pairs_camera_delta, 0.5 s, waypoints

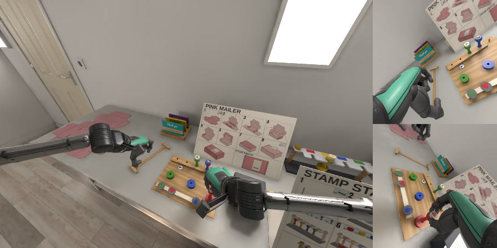R 95 243 475, 3 75 66, -31 -62 72, 13, tips 13 32 124, 24 58 126, 6 62 126, -10 43 56, -22 42 51. L -173 141 527, 1 81 59, -37 55 -75, 28, tips 16 -17 106, 16 -77 108, 7 -43 74, -10 -40 66, -21 -39 60. Base. Head 9 31. Camera 571, -1 -81 -58

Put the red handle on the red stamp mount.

R: position x=+0 y=+7 z=+4 rotation rx=-0.2 ry=+0.0 rz=+0.0 grip=-13 thumb thumb_x=+4 thumb_y=+20 thumb_z=-7 index index_x=-2 index_y=-10 index_z=-4 middle middle_x=+0 middle_y=-11 middle_z=-5 ring ring_x=+0 ring_y=+0 ring_z=+0 little little_x=+1 little_y=-1 little_z=+1 | L: position x=+0 y=+0 z=+0 grip=+1 thumb thumb_x=+0 thumb_y=+0 thumb_z=+0 index index_x=+0 index_y=+0 index_z=+0 middle middle_x=+0 middle_y=+0 middle_z=+0 ring ring_x=+0 ring_y=+0 ring_z=+0 little little_x=+1 little_y=+0 little_z=+0 | base forward=+0 left=+0 turn_left=+0.0 | head pan=-0.1 tilt=+0.0
